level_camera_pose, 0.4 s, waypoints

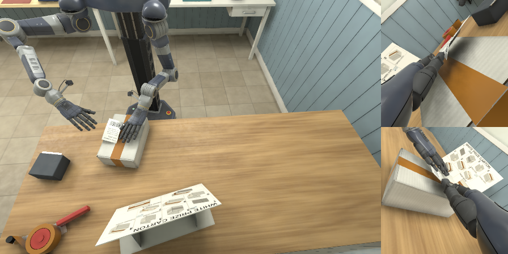R -522 811 542, 23 96 -15, 82 -28 -51, 27, tips 60 101 75, 27 140 102, 4 147 109, -17 140 103, -39 117 91. L -272 865 518, -9 94 -34, 42 34 84, 31, tips 56 -104 75, 27 -146 95, 5 -153 102, -18 -145 98, -40 -124 84. Base. Camera 1745, 3 84 54, 100 -3 0
R370703385523596485582472449027t500500500i500500500m500500500r500500500l500500500 L432716379491594466542534584031t500500500i500500500m500500500r500500500l500500500 B500500500

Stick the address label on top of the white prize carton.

R370703385523596485582472449029t496502498i500504495m500507493r499505494l499505495 L432717380t499499499r500501500
